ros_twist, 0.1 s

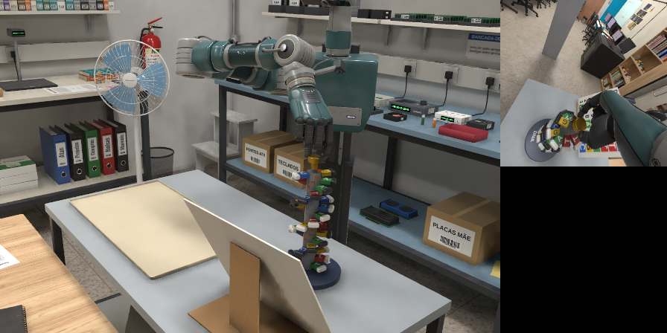R 573 5 1136, 1 0 -100, 85 52 0, 9, tips 6 30 124, 23 63 125, 7 44 69, -10 42 62, -22 41 56. Base. Camera 1581 106 1457, -92 -22 -33, -24 97 2

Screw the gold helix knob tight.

twist: {linear: {x: 0.000, y: 0.000, z: 0.000}, angular: {x: 0.00, y: 0.00, z: 0.00}}
gripper: {position: 0.000}
thumb: {thumb_x: 0.014, thumb_y: 0.004, thumb_z: 0.000}
index: {index_x: -0.014, index_y: 0.003, index_z: 0.001}
middle: {middle_x: 0.000, middle_y: 0.000, middle_z: 0.000}
ring: {ring_x: 0.000, ring_y: 0.000, ring_z: 0.000}
little: {little_x: 0.000, little_y: 0.000, little_z: 0.000}
cmd_vel: {linear: {x: 0.000, y: 0.000}, angular: {z: 0.00}}
